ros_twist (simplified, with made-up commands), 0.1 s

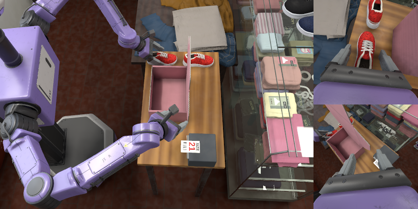R 623 -264 266, 49 53 -69, 73 -68 0, 62. L 604 190 38, 71 -6 -70, -9 -100 0, 83. Camera 559 -689 1196, 0 47 -88, 100 -9 -5

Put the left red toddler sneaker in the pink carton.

right_twist: {linear: {x: 0.000, y: 0.000, z: 0.000}, angular: {x: 0.00, y: 0.00, z: 0.00}}
right_gripper: {position: 0.062}
left_twist: {linear: {x: 0.010, y: -0.001, z: -0.012}, angular: {x: -0.04, y: 0.02, z: 0.01}}
left_gripper: {position: 0.043}
